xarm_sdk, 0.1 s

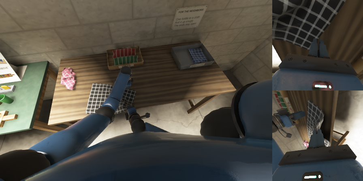R 351 -15 117, 73 12 -68, -67 -7 -74, 3. L 563 -36 49, 5 0 -100, 99 -9 5, 9. Base. Camera 93 -13 836, 47 -9 -88, -19 -98 0
right.set_servo_cartesian([351.0, -15.5, 117.1, -132.6, 1.8, -82.0])
right.set_gripper_position(25)
left.set_servo_cartesian([563.3, -35.5, 49.2, 176.9, -0.1, 84.6])
left.set_gripper_position(85)
base.move(0.0, 0.0, 0.0)

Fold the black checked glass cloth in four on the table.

right.set_servo_cartesian([354.1, -16.9, 113.0, -134.2, 1.8, -83.5])
right.set_gripper_position(35)
left.set_servo_cartesian([557.2, -4.8, 58.9, 176.9, -0.1, 85.6])
left.set_gripper_position(130)
base.move(0.0, -0.1, 0.0)
